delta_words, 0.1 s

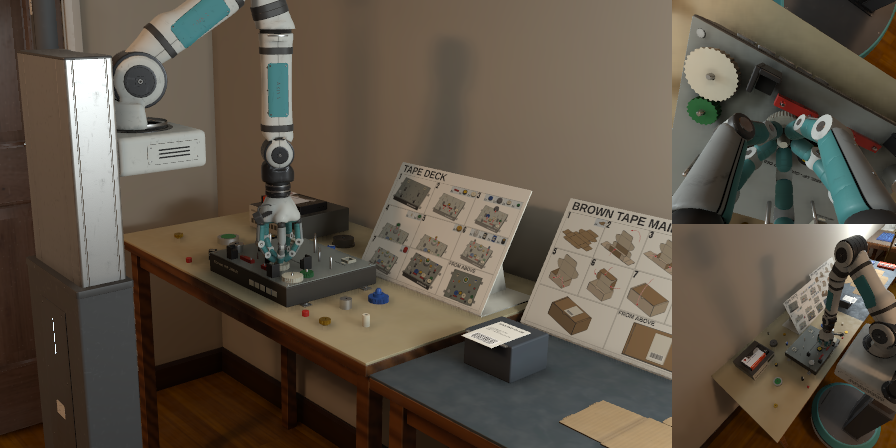R -134 604 1925, 0 100 0, -20 0 98, 16, tips 0 -16 145, 15 -5 145, 10 12 145, -9 13 145, -15 -5 145. Base. Camera 1484, 0 26 96, 100 0 0

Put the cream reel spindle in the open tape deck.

R left 1 down 1 tipaway 0 open 9t500495502i505499502m502505502r498503501l495499502 B500500500
